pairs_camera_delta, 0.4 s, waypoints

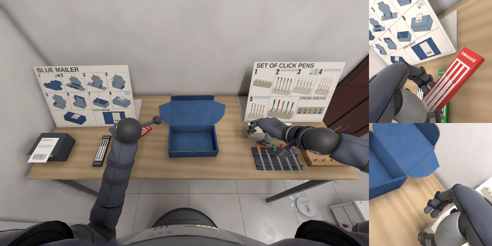R 284 55 611, -8 45 89, -44 -82 37, 32, tips 15 23 125, 23 70 126, 7 70 125, -10 40 66, -21 39 60. L -232 72 634, -15 65 74, 56 68 -48, 35, tips 15 -23 124, 24 -75 125, 6 -71 125, -10 -43 56, -22 -42 51. Base. Head 0 54. Camera 671, 0 -58 -81

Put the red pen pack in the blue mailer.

R: position x=+0 y=+0 z=+0 grip=-1 thumb thumb_x=+0 thumb_y=+0 thumb_z=+0 index index_x=+0 index_y=+0 index_z=+0 middle middle_x=+0 middle_y=+0 middle_z=+0 ring ring_x=+0 ring_y=+0 ring_z=+0 little little_x=+1 little_y=+0 little_z=+0 | L: position x=+94 y=-5 z=+8 rotation rx=+0.0 ry=+10.7 rz=+14.0 grip=-15 thumb thumb_x=+3 thumb_y=-18 thumb_z=-4 index index_x=-1 index_y=+10 index_z=-1 middle middle_x=-1 middle_y=+8 middle_z=-2 ring ring_x=+0 ring_y=+0 ring_z=+0 little little_x=+0 little_y=+0 little_z=+0 | base forward=+0 left=+0 turn_left=+0.0
